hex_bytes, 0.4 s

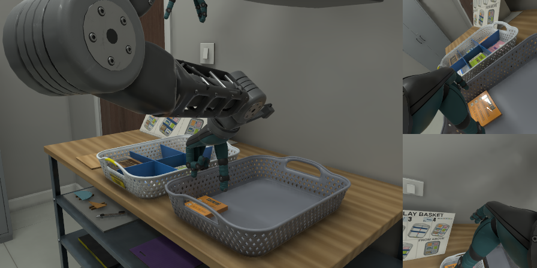R -56 -96 1184, -7 100 6, 99 7 14, 96, tips 15 -12 123, 21 106 124, 4 106 125, -13 107 122. L 15 283 711, 0 100 0, 63 0 -77, 59, tips 15 4 124, 15 -97 125, 6 -43 74, -10 -40 66. Base. Camera 367, 0 25 97, 100 0 0

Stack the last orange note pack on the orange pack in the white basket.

80080080080080080000080080080080080080080080080080080080080D83B8DF7FD80A7B462A800800800800800800800800800800800800800800800
